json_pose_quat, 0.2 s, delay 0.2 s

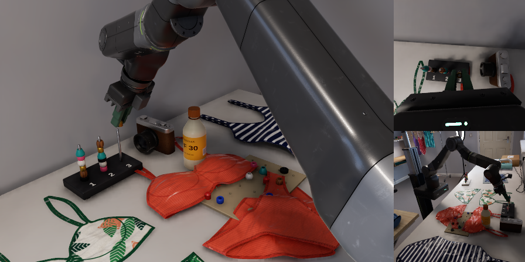R 845 -88 149, 47 16 -87, 33 -95 0, 13. Base. Camera 77 274 526, 70 -55 -45, -62 -78 -1
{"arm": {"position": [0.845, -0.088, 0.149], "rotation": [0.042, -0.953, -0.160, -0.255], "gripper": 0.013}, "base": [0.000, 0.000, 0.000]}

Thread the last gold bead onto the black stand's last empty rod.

{"arm": {"position": [0.856, -0.084, 0.142], "gripper": 0.000}, "base": [0.000, 0.000, -0.001]}
